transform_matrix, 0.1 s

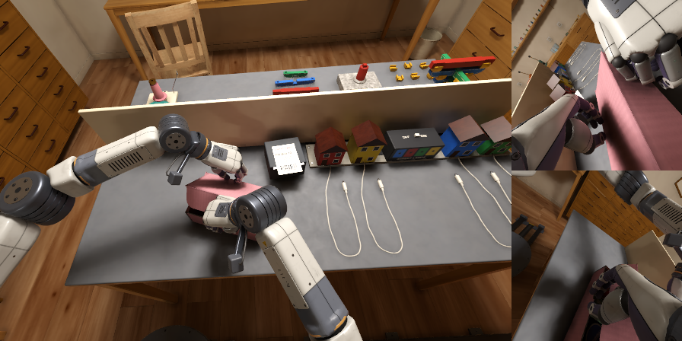R 507 -163 104, 9 1 -100, 0 100 0, 12, tips 15 33 124, 24 61 125, 6 61 125, -10 40 66, -20 39 59. L 658 -123 105, 14 2 -99, -17 99 0, 13, tips 15 -33 124, 23 -60 125, 6 -60 125, -10 -40 66, -22 -39 60. Base. Camera 335 -335 696, 51 21 -83, 30 -95 -5
right matrix: -0.996 -0.004 0.094 0.507 -0.003 1.000 0.005 -0.163 -0.094 0.005 -0.996 0.104; gripper: 0.012; thumb: 0.015 0.033 0.124; index: 0.024 0.061 0.125; middle: 0.006 0.061 0.125; ring: -0.010 0.040 0.066; little: -0.020 0.039 0.059
left matrix: -0.975 -0.170 0.142 0.658 -0.169 0.985 0.022 -0.123 -0.143 -0.002 -0.990 0.105; gripper: 0.013; thumb: 0.015 -0.033 0.124; index: 0.023 -0.060 0.125; middle: 0.006 -0.060 0.125; ring: -0.010 -0.040 0.066; little: -0.022 -0.039 0.060
base: 0.000 0.000 0.000

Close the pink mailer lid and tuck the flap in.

right matrix: -0.998 0.008 0.068 0.511 0.008 1.000 -0.001 -0.164 -0.068 0.000 -0.998 0.082; little: -0.021 0.039 0.060
left matrix: -0.977 -0.167 0.136 0.654 -0.165 0.986 0.024 -0.124 -0.139 0.001 -0.990 0.101; index: 0.025 -0.063 0.126; middle: 0.006 -0.061 0.125; little: -0.021 -0.039 0.060
